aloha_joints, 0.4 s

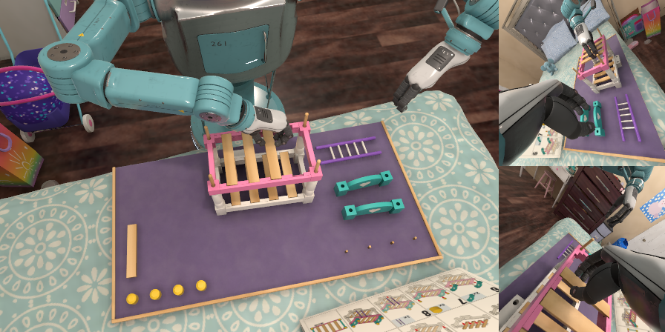R joints 122 23 -97 97 114 -50 -21, 519 31 195, 2 2 -100, 3 100 2, 20, tips 15 30 124, 24 65 125, 7 65 125. L joints 124 77 -84 100 118 -79 -34, 513 346 263, 0 0 -100, -50 87 0, 26, tips 16 -27 124, 24 -67 125, 6 -67 126. Torso joints 123. Base. Camera 916 -65 876, -45 5 -89, 18 98 -3
[2.160, 1.344, -1.469, 1.752, 2.061, -1.372, -0.586, 0.27, 0.016, -0.027, 0.124, 0.024, -0.067, 0.125, 0.006, -0.067, 0.126, 2.133, 0.410, -1.702, 1.686, 1.993, -0.870, -0.369, 0.21, 0.015, 0.030, 0.124, 0.024, 0.065, 0.125, 0.007, 0.065, 0.125, 0.123, 0.000, 0.000, 0.000]

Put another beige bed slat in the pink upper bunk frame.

[2.160, 1.344, -1.469, 1.752, 2.061, -1.372, -0.586, 0.27, 0.016, -0.027, 0.124, 0.024, -0.067, 0.125, 0.006, -0.067, 0.126, 2.132, 0.410, -1.702, 1.686, 1.992, -0.869, -0.369, 0.26, 0.015, 0.027, 0.124, 0.024, 0.068, 0.125, 0.007, 0.068, 0.125, 0.123, 0.000, 0.000, 0.000]
